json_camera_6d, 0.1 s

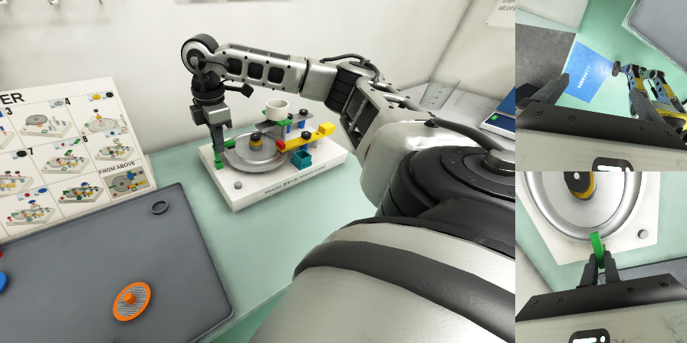R -101 -67 523, 2 73 68, 49 59 -65, 13. L -428 358 -64, 0 74 67, 68 -49 55, 110. Base. Head -47 42. Camera 421, 0 -74 -67
{"right": {"position": [-0.101, -0.067, 0.523], "rotation": [0.873, -0.345, 0.346, 0.488, 0.586, -0.647], "gripper": 0.013}, "left": {"position": [-0.428, 0.358, -0.064], "rotation": [-0.733, -0.455, 0.506, 0.680, -0.489, 0.546], "gripper": 0.110}, "base": [0.000, 0.000, 0.000], "head": [-0.823, 0.732]}

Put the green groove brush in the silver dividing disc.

{"right": {"position": [-0.101, -0.064, 0.527], "rotation": [0.873, -0.344, 0.345, 0.487, 0.586, -0.647], "gripper": 0.000}, "left": {"position": [-0.428, 0.358, -0.064], "rotation": [-0.733, -0.455, 0.505, 0.680, -0.489, 0.547], "gripper": 0.110}, "base": [0.000, 0.000, 0.000], "head": [-0.823, 0.732]}
